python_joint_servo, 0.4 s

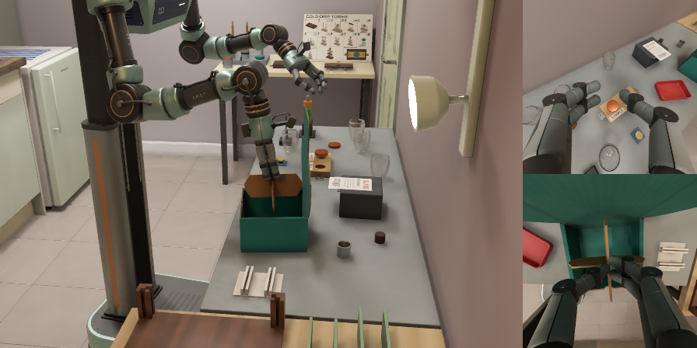R joints 10 15 101 14 -98 77, 508 -319 971, 21 -2 -98, 27 -96 8, 0, tips 0 -8 144, 12 5 146, -12 5 146. L joints -13 22 122 38 -57 71, 503 220 1040, 69 -37 -62, -47 -88 0, 26, tips 0 22 145, 12 -21 147, -12 -21 147. Torso joints 870. Base. Camera 862 -1544 1521, -27 88 -40, 96 29 -1
right.servo_j([0.166, 0.264, 1.762, 0.243, -1.708, 1.337])
right.gripper.move(0.000)
right.move_thumb(0.000, -0.008, 0.144)
right.move_index(0.012, 0.005, 0.146)
right.move_middle(-0.012, 0.005, 0.146)
left.servo_j([-0.227, 0.391, 2.121, 0.662, -0.986, 1.244])
left.gripper.move(0.026)
left.move_thumb(0.000, 0.022, 0.145)
left.move_index(0.012, -0.021, 0.147)
left.move_middle(-0.012, -0.021, 0.147)
torso.move(0.870)
base.move(0.000, 0.000, 0.000)

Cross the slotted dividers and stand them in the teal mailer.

right.servo_j([0.124, 0.228, 1.614, 0.202, -1.521, 1.301])
right.move_thumb(0.000, 0.012, 0.133)
right.move_index(0.012, -0.013, 0.137)
right.move_middle(-0.012, -0.013, 0.137)
left.move_index(0.012, -0.020, 0.147)
